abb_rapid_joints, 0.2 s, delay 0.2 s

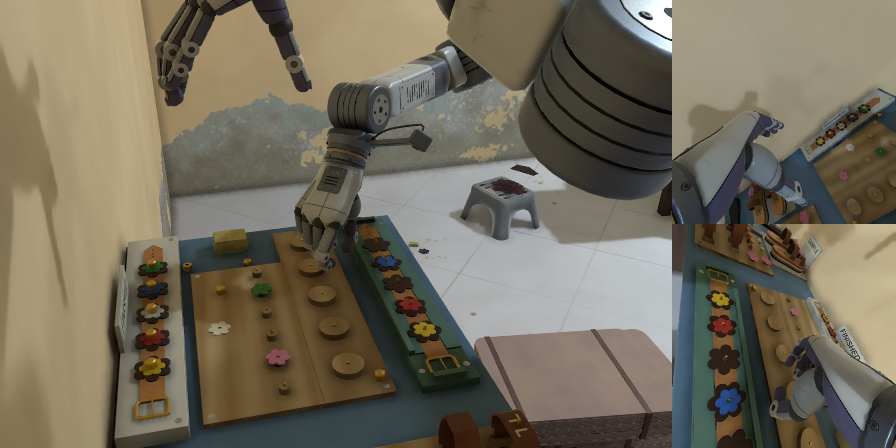R joints 36 51 -52 109 64 -56 -10, 495 -165 28, 0 0 -100, 57 82 0, 20, tips 17 22 107, 17 71 108, 7 44 73, -10 40 64, -21 39 58. L joints 94 19 -69 89 59 -97 63, 612 27 355, 0 0 -100, -100 0 0, 96, tips 15 12 123, 21 -106 124, 4 -106 125, -13 -107 122, -28 -104 102. Torso joints 705. Base. Camera 608 659 546, -12 -87 -48, -99 14 -1
T_ROB_R: MoveAbsJ [36.2,50.9,-52.4,108.9,64.4,-55.6,-10.3], vmax, fine, tool0;
T_ROB_R: g_MoveTo 19.7;
T_ROB_R: Set_thumb [16.7,22.5,106.8];
T_ROB_R: Set_index [16.8,70.9,107.8];
T_ROB_R: Set_middle [6.7,43.5,73.0];
T_ROB_R: Set_ring [-9.9,40.1,64.4];
T_ROB_R: Set_little [-21.3,38.9,58.2];
T_ROB_L: MoveAbsJ [94.1,18.9,-69.1,89.4,58.7,-97.4,62.6], vmax, fine, tool0;
T_ROB_L: g_MoveTo 96.0;
T_ROB_L: Set_thumb [15.1,12.0,123.1];
T_ROB_L: Set_index [21.1,-105.7,124.2];
T_ROB_L: Set_middle [4.0,-106.2,125.3];
T_ROB_L: Set_ring [-12.5,-106.9,121.6];
T_ROB_L: Set_little [-28.1,-104.4,102.2];
Set_torso [705.1];
Set_base [0.0,0.0,0.0];

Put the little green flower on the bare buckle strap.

T_ROB_R: MoveAbsJ [45.1,39.1,-53.2,90.6,67.7,-58.6,-18.7], vmax, fine, tool0;
T_ROB_R: Set_thumb [16.6,22.6,106.8];
T_ROB_R: Set_index [16.8,70.6,107.9];
T_ROB_R: Set_middle [6.7,43.8,73.5];
T_ROB_R: Set_ring [-10.0,40.6,65.4];
T_ROB_R: Set_little [-21.0,38.9,58.4];
T_ROB_L: MoveAbsJ [94.1,18.9,-69.1,89.5,58.7,-97.5,62.7], vmax, fine, tool0;
Set_base [0.1,0.0,0.0];
